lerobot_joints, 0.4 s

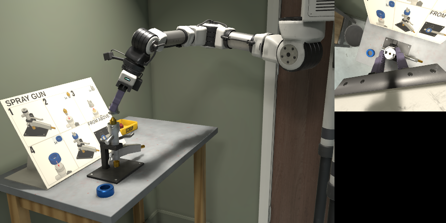R joints 34 98 -88 110 -106 73 58, 778 208 1024, 45 18 -88, 37 -93 0, 28. Torso joints 688. Base. Camera 273 1129 1284, 32 -91 -26, -94 -33 -3
{"j1.pos": 34.2, "j2.pos": 97.5, "j3.pos": -87.6, "j4.pos": 109.7, "j5.pos": -106.0, "j6.pos": 73.3, "j7.pos": 57.6, "grip.pos": 25, "t1.pos": 688.3, "forward.pos": 0.0, "left.pos": 0.0, "turn_left.pos": 0.0}

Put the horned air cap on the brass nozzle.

{"j1.pos": 33.2, "j2.pos": 97.3, "j3.pos": -87.9, "j4.pos": 109.1, "j5.pos": -106.5, "j6.pos": 73.0, "j7.pos": 57.8, "grip.pos": 0, "t1.pos": 688.3, "forward.pos": -0.2, "left.pos": 0.0, "turn_left.pos": 0.0}
